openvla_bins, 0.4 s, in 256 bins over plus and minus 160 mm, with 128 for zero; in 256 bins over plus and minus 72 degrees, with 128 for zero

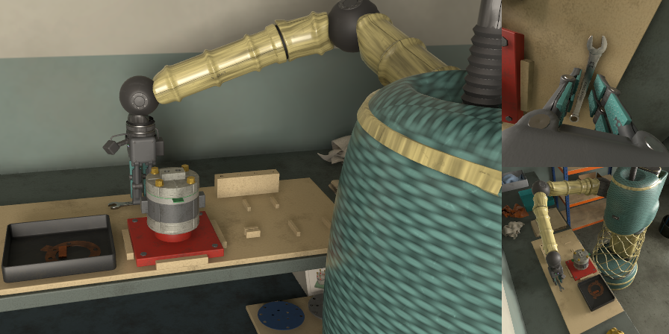R -248 60 1401, -4 92 38, -30 -37 88, 25. Base. Camera 642, 3 -92 -38

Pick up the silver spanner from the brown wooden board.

128 136 131 128 128 128 57 128 128 128
